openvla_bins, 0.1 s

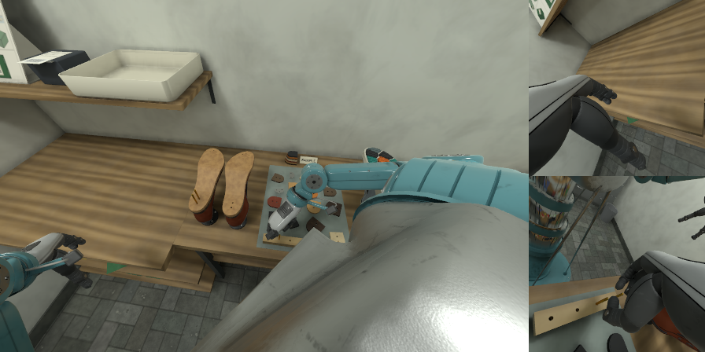R 50 184 571, 0 66 75, -84 41 -36, 7, tips 17 31 107, 18 63 108, 7 44 74. L -426 200 410, 0 65 76, 67 56 -48, 96, tips 15 12 123, 21 -106 124, 4 -106 125. Base. Head -42 49. Camera 628, 0 -65 -76

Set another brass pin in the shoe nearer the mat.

127 127 129 128 128 128 18 128 128 128 128 128 128 128 128 128 128 128 128 128 128 128 255 128 128 128 128 128 128 128 128 128 128 128 128 128 128
